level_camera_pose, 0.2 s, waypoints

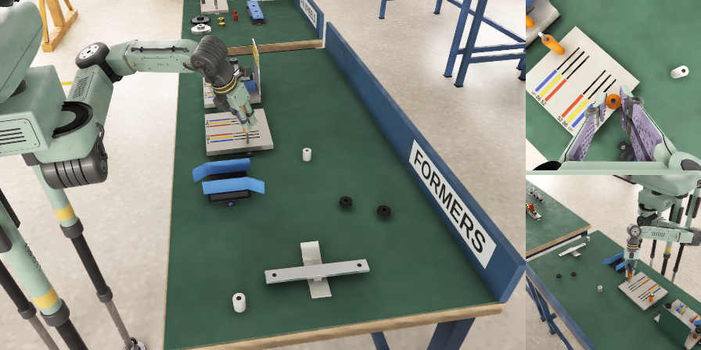R -71 591 976, 27 91 31, 76 0 -65, 20. Base. Camera 687, -2 63 78, 100 4 0
R482648494527591531576500435020 B500500500

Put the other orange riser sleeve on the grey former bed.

R482649494527591531576500435012
